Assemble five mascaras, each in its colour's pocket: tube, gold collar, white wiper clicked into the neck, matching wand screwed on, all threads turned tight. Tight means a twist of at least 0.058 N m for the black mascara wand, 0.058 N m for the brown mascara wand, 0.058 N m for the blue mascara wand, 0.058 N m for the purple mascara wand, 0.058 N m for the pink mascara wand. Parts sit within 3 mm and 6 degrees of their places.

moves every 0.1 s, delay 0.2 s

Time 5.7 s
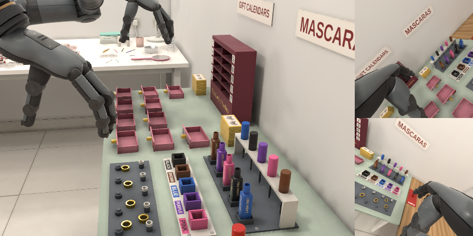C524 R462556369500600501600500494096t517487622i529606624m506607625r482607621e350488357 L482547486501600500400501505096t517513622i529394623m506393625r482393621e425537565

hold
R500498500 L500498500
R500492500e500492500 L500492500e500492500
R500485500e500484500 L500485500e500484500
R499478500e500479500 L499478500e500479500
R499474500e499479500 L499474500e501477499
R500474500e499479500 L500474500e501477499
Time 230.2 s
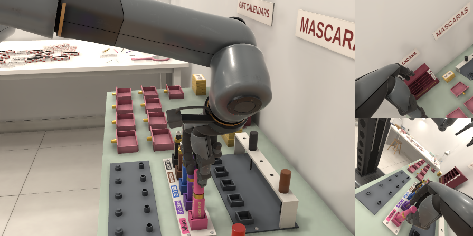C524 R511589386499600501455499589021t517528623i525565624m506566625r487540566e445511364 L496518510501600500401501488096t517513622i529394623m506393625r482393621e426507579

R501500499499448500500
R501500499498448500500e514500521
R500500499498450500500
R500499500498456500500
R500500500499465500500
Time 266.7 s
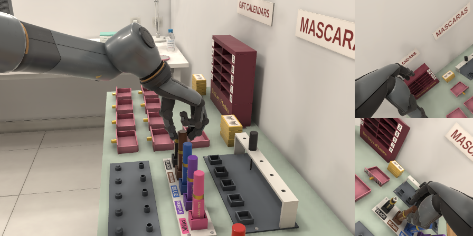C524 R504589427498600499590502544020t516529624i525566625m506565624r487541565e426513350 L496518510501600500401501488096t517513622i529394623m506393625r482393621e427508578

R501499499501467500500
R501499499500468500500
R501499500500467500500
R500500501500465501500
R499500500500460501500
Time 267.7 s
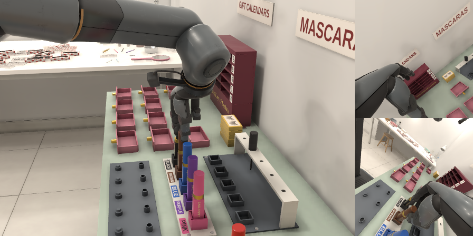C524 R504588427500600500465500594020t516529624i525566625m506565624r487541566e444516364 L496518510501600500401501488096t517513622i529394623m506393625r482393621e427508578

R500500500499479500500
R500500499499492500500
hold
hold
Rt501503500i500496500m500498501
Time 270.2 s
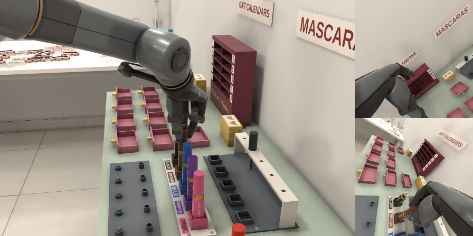C524 R505589427497600499558502582010t516533624i525559625m506560624r487542557e429507351 L496518510501600500401501488096t517513622i529394623m506393625r482393621e427508578

R500501501500536500500
R501501501499544500500
R501501501499550499500
R502501500499554499500
R502501500499555499500
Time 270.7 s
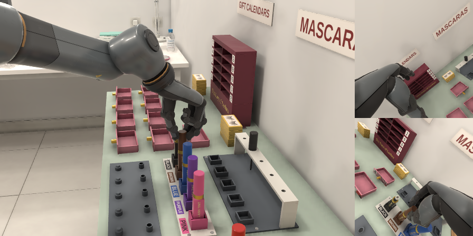C524 R505589427497600500597503523010t516533624i525559625m506560624r486543556e428518352 L496518510501600500401501488096t517513622i529394623m506393625r482393621e427508578

R501501500498555500500e527533532
R501501500498552500500
R501501500498544500500
R500501500499533500500
R499501500499517501500
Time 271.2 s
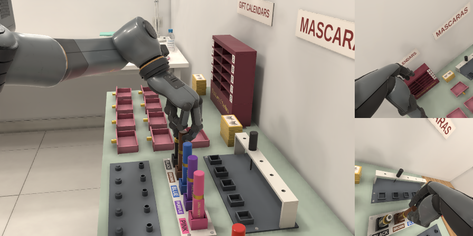C524 R505589428499600501574502432010t516533624i525559625m506560624r486543556e440535367 L496518510501600500401501488096t517513622i529394623m506393625r482393621e427508578

hold
hold
hold
hold
R500500500499503500500t502509498i500495499m500497499
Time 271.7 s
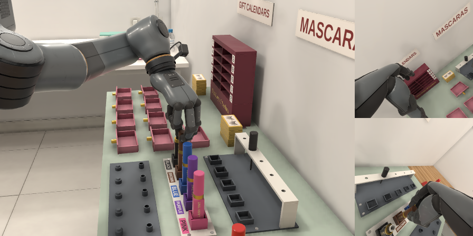C524 R505589428499600501557501418010t516533624i525559625m506560624r486543556e442537371 L496518510501600500401501488096t517513622i529394623m506393625r482393621e427508578

R500500500499505500500t500501500i500499500m500499500
R501500500500503500500t500499500i500501500m500501500
R500500500500498500500t500499500i500501500m500501500
R500500500500489500500t500498500i500502500m500502500e497491491
R500500500500479500500t500498500i500503500m500503500
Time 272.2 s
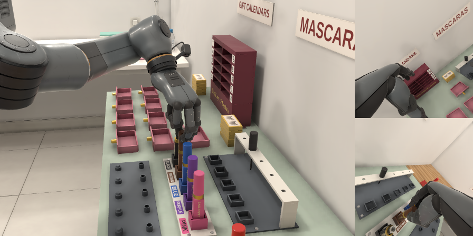C524 R505589428499600500555501416014t516531624i525561625m506561625r486543556e442538371 L496518510501600500401501488096t517513622i529394623m506393625r482393621e427508578

R500500499501465500500t500496500i500504500m500504500
R499500500501453500500t500498500i500504500r500499503
R498499500501448500500r500499505e476467465
R498499500501447500500r500499505
R499499499501446500500t501500500r500499506
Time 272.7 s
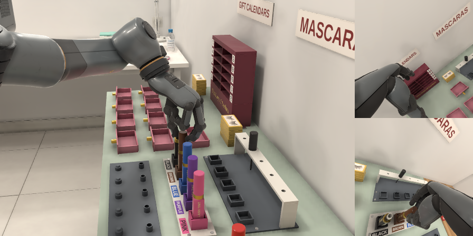C524 R505589428498600500595501469021t516527624i525565625m506565625r487542559e434526358 L496518510501600500401501488096t517513622i529394623m506393625r482393621e427508578

R499499499501447500500r500499505
R499499500501452500500i500500499r500499504e493468491
R500499500501458500500
R501499499501462500500
R501499498501465500500
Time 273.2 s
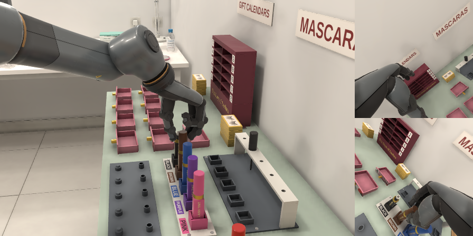C524 R504589427498600499582502557021t517527624i525566624m506565625r487540566e427510350 L496518510501600500401501488096t517513622i529394623m506393625r482393621e427508578

R501499498501468500500
R501500499500468500500
R500500500500463500500e514513510
R499499501500459501500e515525512
R499500501500455501500
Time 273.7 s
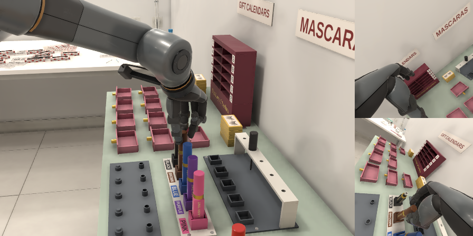C524 R505589427499600499531501595022t517527624i525566624m506565625r487540566e433507354 L496518510501600500401501488096t517513622i529394623m506393625r482393621e427508578

R500500500500451501500
R500500500500448501500e532514533
R500500500500446501500
R500500500500446500500
R500500500499446500500e527502540
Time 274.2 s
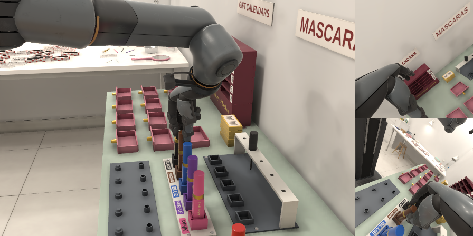C524 R505589427499600500443499582022t517527624i525566624m506565625r487540566e447517368 L496518510501600500401501488096t517513622i529394623m506393625r482393621e427508578

R500500499499446500500
R501500500499446500500
R500500500499450500500e514496527
R500500500498457500500e511487520
R500500499498470500500e508485513 Le498497500
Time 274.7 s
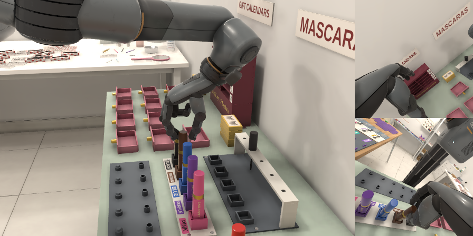C524 R505589427499600501400499498022t517527624i525566624m506565625r487540566e458518385 L496518510501600500401501488096t517513622i529394623m506393625r482393621e427508578

R500500499499485500500
hold
hold
hold
Rt500507499i500496500m500495500
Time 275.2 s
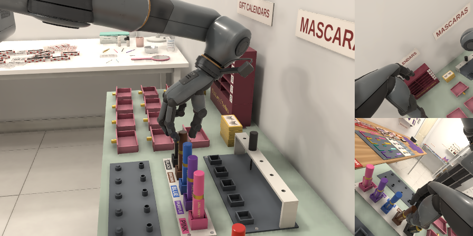C524 R505588427499600500405499470022t517527624i525566624m506565625r487540566e460514389 L496518510501600500401501488096t517513622i529394623m506393625r482393621e426507579

hold
Rt500506500m500495500
Rt500499500i500496500m500495500
R500500500t500502499i500499500m500498499
Rt501511497i500496499m500496498r500500498
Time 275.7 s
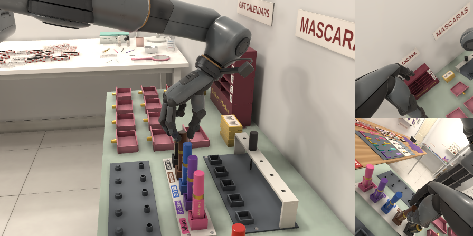C524 R505588427499600500405499470013t517532624i525562624m506561625r487540566e460514389 L496518510501600500401501488096t517513622i529394623m506393625r482393621e426507579

Rt502520493i500494497m500493496r500500497
Rt502521493i499492497m500491496
R500500500500505500500i499491497m500490496r500500497
R500500500500516500500r500500497
R499501499500529500500
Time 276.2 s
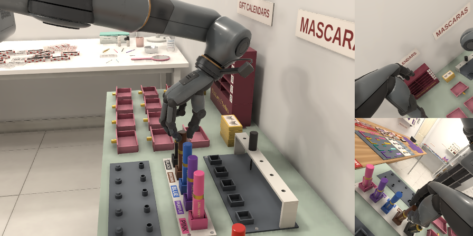C524 R505589427499600500404499473010t517535623i525561624m506560625r487540563e460514389 L496518510501600500401501488096t517513622i529394623m506393625r482393621e426507579

R499501499500541499500m500490495r500500497e494499483
R499500499500548499500
R499501499500551500500
R499501500500551500500m500490496r500501498e480495465
R499500500500551500500
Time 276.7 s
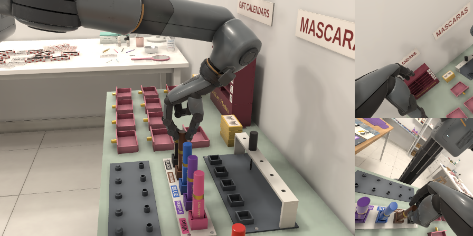C524 R505589427499600499411500546009t517535623i525561624m506560624r487540559e455514378 L496518510501600500401501488096t517513622i529394623m506393625r482393621e426507579

R499501500500551500500
R499501500501551500500r500501499e473486466
R499501500501551499500
R499501500500551499500
R499501501500547500500e477478481
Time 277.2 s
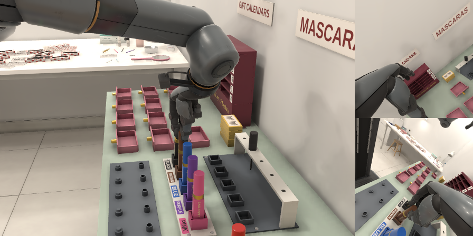C524 R505589427499600499486501599010t517535623i525561624m506560624r487542557e442508360 L496518510501600500401501488096t517513622i529394623m506393625r482393621e426507579

R499501501501538500500
R500501501501530499500
R499501501500528499500
R499500501500528500500e489504492
R499500502500529500500e487520490
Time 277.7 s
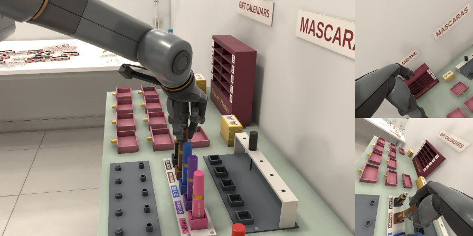C524 R505589427498600499554502584009t517535623i525561624m506560624r487542557e433500354 L496518510501600500401501488096t517513622i529394623m506393625r482393621e426507579

R499501501500529500500e487528491 Le500500499
R500500501500531499500
R501500501499535499500
R501500501499534499500
R500500501500527499500
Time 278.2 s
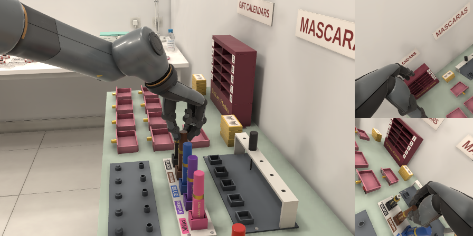C524 R505589427498600499591502541010t516534623i525561624m506560625r487542557e428511351 L496518510501600500401501488096t517513622i529394623m506393625r482393621e426507579

R500500500500517499500
R501500500500508500500
Rt506519493m500489495r500501499
hold
hold
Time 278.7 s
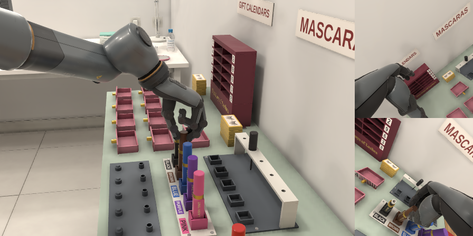C524 R505589428499600500599501514010t514534623i525560624m506561625r486543556e429516352 L496518510501600500401501488096t517513622i529394623m506393625r482393621e426507579

Rt504511497i500496499m500494498
Rt500501500i500499500m500499500r500499501
Rt500499500i500501500m500501500
Rt500499500i500502500m500502500
Rt501499500i500503500m500502500
R499500500t501498500i500503500m500503500
Rt502493499i501507500m500506499r500499503
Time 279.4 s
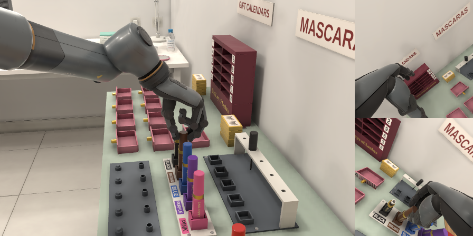C524 R505589428499600500599501514014t513531623i525561624m506563625r487542557e429516352 L496518510501600500401501488096t517513622i529394623m506393625r482393621e426507579

Rt502494500r500499505
Rt502496500i500504500r500499505
Rm500501500r500499506
Rr500499505
R500499500t501500500
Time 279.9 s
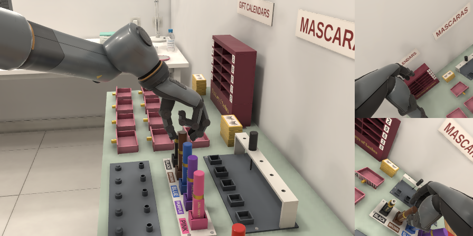C524 R505589428499600500599501514027t516525623i525568624m506569624r487541562e429516352 L496518510501600500401501488096t517513622i529394623m506393625r482393621e426507579

R500493500500498500500
R501481500500493500500
R503468500500489500500
R506457501500488500500
R511452502500488500500
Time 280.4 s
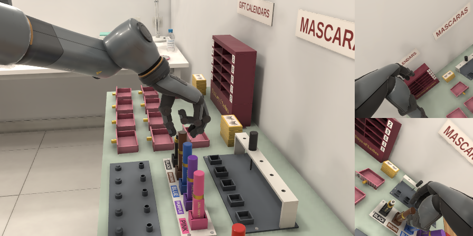C524 R505584427499600499598501520027t517525623i525568624m506569624r487540566e428510350 L496518510501600500401501488096t517513622i529394623m506393625r482393621e426507579

R517453503500489500500
R524458505500489500500
R532464505500488500500
R539474506500488500500
R544489507500488500500
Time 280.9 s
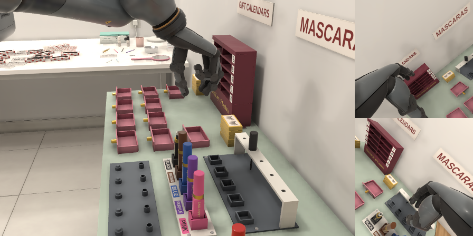C524 R514560429499600499591501541027t517525623i525568624m506569624r487540566e432501353 L496518510501600500401501488096t517513622i529394623m506393625r482393621e426507579

R545505507500488500500
R541521507500488500500
R534535505500489500500
R526543504500489499500
R518546502500488499500
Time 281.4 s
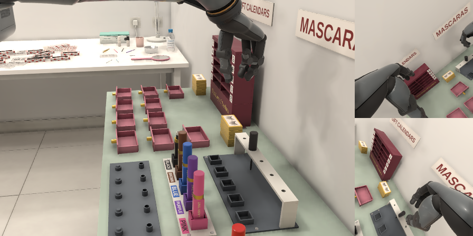C524 R537561433498600500579502561027t517525623i525568624m506569624r487540566e447509365 L496518510501600500401501488096t517513622i529394623m506393625r482393621e426507579

R511546501500488499500e509521517
R506541500500489499500e508516515
R502532500500489499500
R500522500500490499500
hold
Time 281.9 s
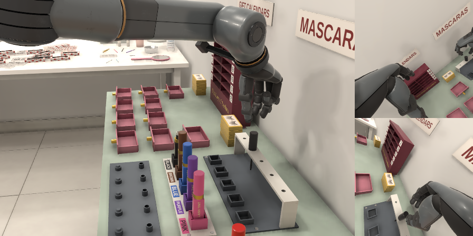C524 R544584434499600500564501577027t517525623i525568624m506569624r487540566e452519375 L496518510501600500401501488096t517513622i529394623m506393625r482393621e426507579

R500501500
hold
hold
hold
Re504489501
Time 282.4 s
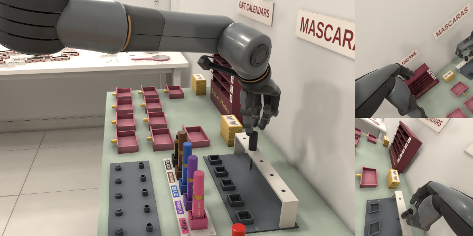C524 R544588434499600500558500581027t517525623i525568624m506569624r487540566e453520376 L496518510501600500401501488096t517513622i529394623m506393625r482393621e426507579

R500500500500500501500e505482502
Re504481502
R499500500e505484503
hold
hold
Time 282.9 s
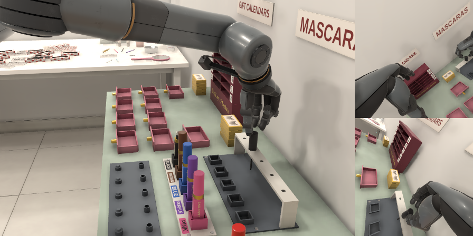C524 R544588434499600500558501581027t517525623i525568624m506569624r487540566e455513377 L496518510501600500401501488096t517513622i529394623m506393625r482393621e426507579

hold
R499506499
R499512499
R500513500500500499500
R500510501
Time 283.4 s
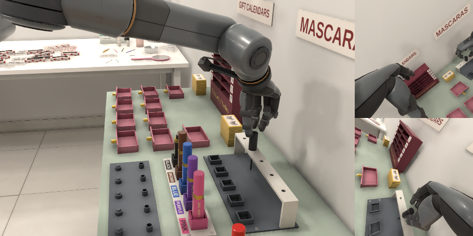C524 R544590434498600500558501581027t517525623i525568624m506569624r487540566e455514377 L496518510501600500401501488096t517513622i529394623m506393625r482393621e426507579

hold
hold
R500500499
hold
R500500500t500502500m500498500
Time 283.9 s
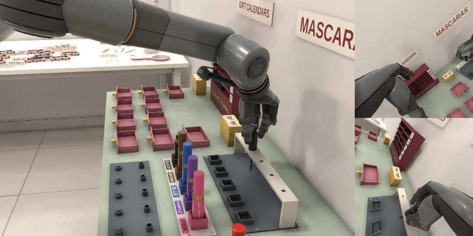C524 R544593434500600500558500581027t517525623i525568624m506569624r487540566e455515377 L496518510501600500401501488096t517513622i529394623m506393625r482393621e426507579

Rt500504500i500497500m500495500
hold
Rt500503500m500495500
Rt500503500i500497500m500495500
Rt500503500m500495500
Rt500503500i500497500m500495500
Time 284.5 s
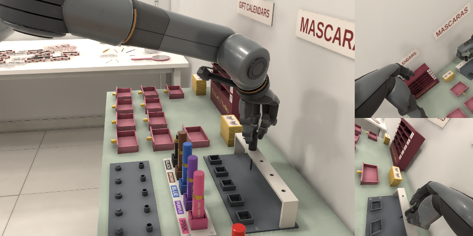C524 R544593434499600500558500581018t517529623i525565624m506563624r487540566e455515377 L496518510501600500401501488096t517513622i529394623m506393625r482393621e426507579

Rt500498500i500497500m500501500
Ri500497501m500501500
Ri500497501
Ri500496500
Ri499494500
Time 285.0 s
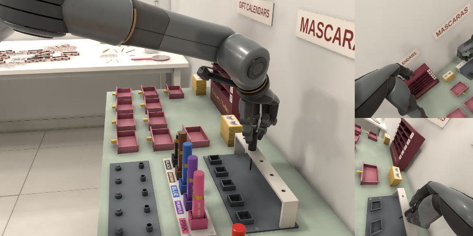C524 R544593434500600500558500581016t517529623i525561625m506561625r487540566e455515377 L496518510501600500401501488096t517513622i529394623m506393625r482393621e426507579

Ri499494500
Rt500501500i500499500m500499500
Rt501507499i500499499m500497499r500500499
Rt501510498i500498498m500496498r500500497
Rt501508498
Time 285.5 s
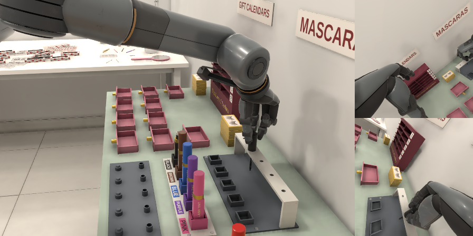C524 R544593434500600500558500581015t517528624i524557625m506561625r487540566e455515377 L496518510501600500401501488096t517513622i529394623m506393625r482393621e426507579

R501497501t500508498i500494498m500496499r500500497
R501493502500499500500t500508498m500496499r500500497
R500483502500496500500r500500497
R500474501500492500500t501508498r500500497
R500465500500491500500r500500497
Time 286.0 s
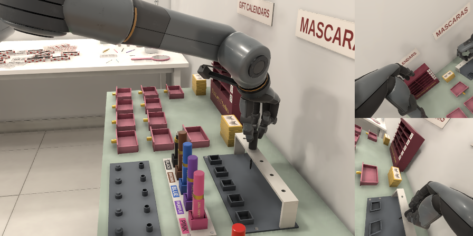C524 R544591434499600500557501582011t516531623i524557625m506559624r487540562e455514377 L496518510501600500401501488096t517513622i529394623m506393625r482393621e426507579

R497463500500490500500e501485498
R486469502500489500500e496484491
R474477504500489500500t501509498r500501499e490486483
R462483506500489500500e485487477
R454486507501489500500t501510497i499493497m500495498r500501499
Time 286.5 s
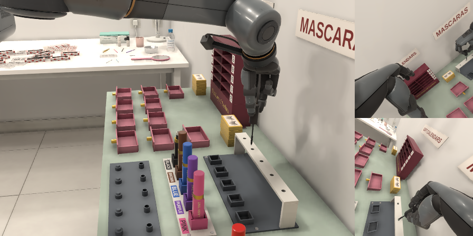C524 R540574435500600500541500591011t517530623i524557625m506559624r487540558e453507373 L496518510501600500401501488096t517513622i529394623m506393625r482393621e426507579

R451489507501489500500t501512497r500501499
R451490508501488501500r500501499
R453492508501488501500m500495498r500501499
R457495507501489501500t502512497r500501499e483490485
R464498506501488501500
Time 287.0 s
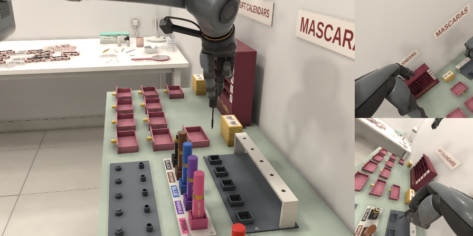C524 R516567439501600501521499598010t517531623i524557624m506559624r487542557e442501360 L496518510501600500401501488096t517513622i529394623m506393625r482393621e426507579

R474499505501489500500
R486501503500493501500
R497501500500498501500t501508498i500494499m500497499
hold
R500500500
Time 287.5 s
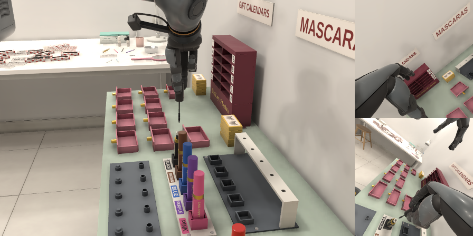C524 R502566441501600502504498600010t517531623i524557624m506559624r486543556e438500358 L496518510501600500401501488096t517513622i529394623m506393625r482393621e426507579

R499500500m500496498
R499505500499500500500
R499511500
R500512500499500500500
R500509500
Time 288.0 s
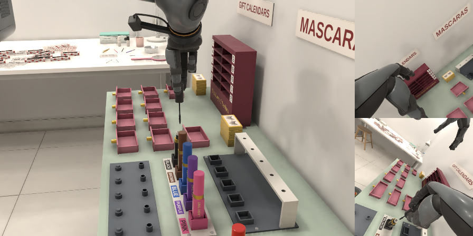C524 R502568441500600502505498600011t517531623i524557625m506559624r486543556e439501358 L496518510501600500401501488096t517513622i529394623m506393625r482393621e426507579

R500507500
R499507500
R500508500
R500508500
R500505500
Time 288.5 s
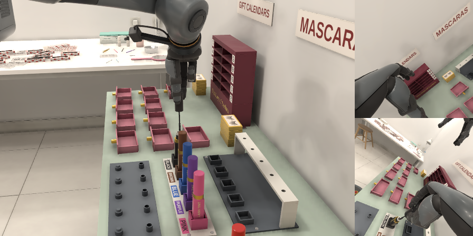C524 R502573441500600501504499600011t517531623i524557625m506559624r486543556e439502358 L496518510501600500401501488096t517513622i529394623m506393625r482393621e426507579

hold
hold
R500502500500493500500
R500504499500485500500
R500506500500482500500
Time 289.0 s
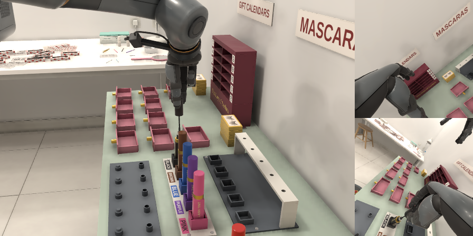C524 R502574441500600501503499600011t517531623i524557625m506559624r486543556e440504359 L496518510501600500401501488096t517513622i529394623m506393625r482393621e426507579

R500506500500483500500
R500505500500483500500e510505510
R500504500500483500500e511505512
R500505499500483500500e510506511
R500506499499483500500e510506512
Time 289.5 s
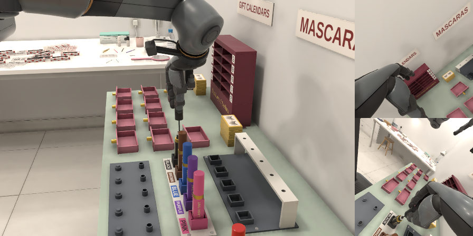C524 R502577441500600502471498596011t517531623i524557625m506559624r486543556e446508364 L496518510501600500401501488096t517513622i529394623m506393625r482393621e426507579

R500505500499483500500
R500505500500482500500
R500506499500483500500t500508498m500497499
R500505500499483500500
R500505500499483500500
